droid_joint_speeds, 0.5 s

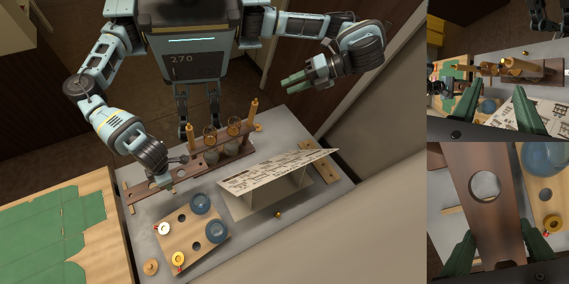R joints 109 22 -92 70 -92 85 -62, 598 -139 916, 0 0 -100, 94 35 0, 57. L joints 118 75 -78 101 143 -91 33, 406 302 1149, -18 -75 -64, -6 65 -75, 42. Torso joints 440. Base. Camera 866 4 1604, -51 6 -86, 11 99 0

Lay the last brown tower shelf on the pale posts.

[0.31, -0.13, 0.16, 0.09, 0.19, 0.34, 0.26, 0.57, 0.00, 0.00, 0.00, 0.00, 0.00, 0.00, 0.00, 0.62, -0.001, 0.000, 0.000, 0.000]
